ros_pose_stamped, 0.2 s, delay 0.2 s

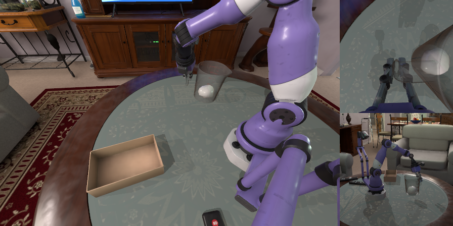R 337 -112 116, 15 -49 -86, -96 -27 -1, 9. Camera 53 339 409, 46 -53 -71, -75 -66 0
pose: {position: {x: 0.3373, y: -0.1118, z: 0.1158}, orientation: {x: 0.767, y: -0.585, z: 0.214, w: 0.156}}
gripper: {position: 0.0091}

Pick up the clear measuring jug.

pose: {position: {x: 0.3567, y: -0.0358, z: 0.1637}, orientation: {x: 0.797, y: -0.547, z: 0.246, w: 0.063}}
gripper: {position: 0.0000}
